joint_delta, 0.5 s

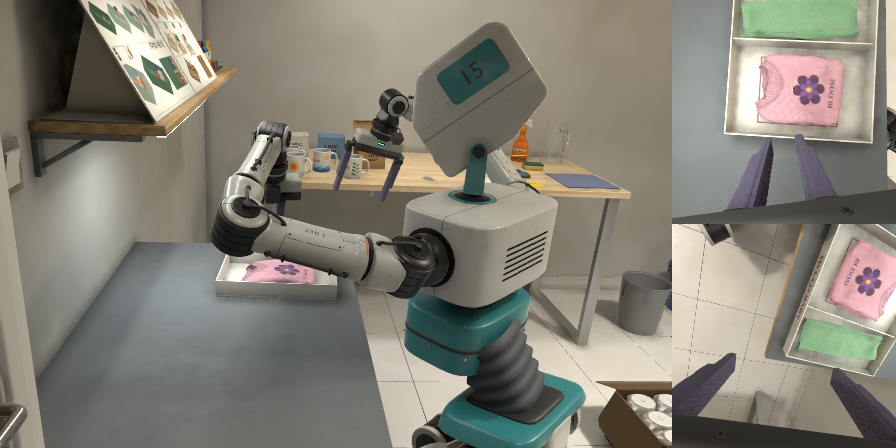R joints 116 33 -82 95 103 -97 -81, 482 -111 201, 27 10 -96, 51 82 24, 128. L joints 117 56 -88 107 107 -97 21, 443 243 148, 17 -10 -98, -53 -85 -1, 30. Torso joints 193. Base. Camera -525 1029 632, 65 -68 -33, -71 -70 5

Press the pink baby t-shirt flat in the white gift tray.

R500500500500500500499500 L431397466434472523460500 B500500500
